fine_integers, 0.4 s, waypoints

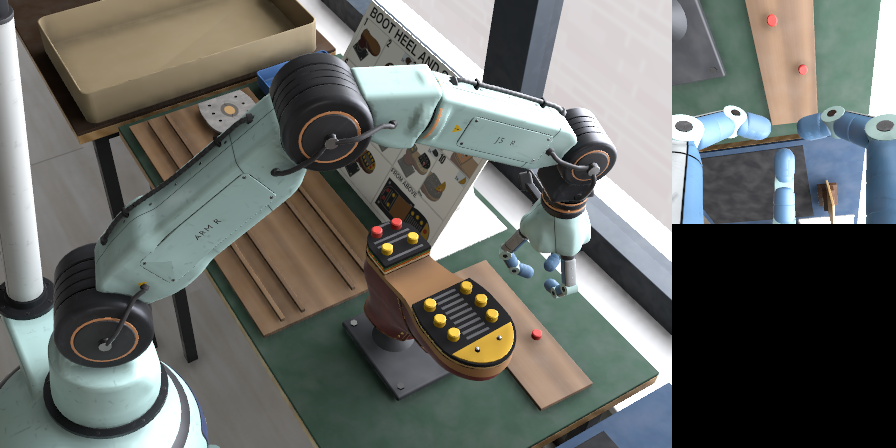R 553 -174 981, -1 0 -100, 76 -65 -1, 26, tips 0 -21 133, 18 10 132, -18 11 132. Base. Camera -129 -738 1947, 35 60 -72, 86 -50 1
55327,-17405,98083,-28447,-13171,145,2571,0,-2074,13272,1790,1000,13223,-1834,1084,13239,0,0,0

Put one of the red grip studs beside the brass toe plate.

58662,-16681,84189,-28654,-12981,-42,2590,0,-2069,13272,1794,1011,13216,-1810,1076,13228,-13,1,0
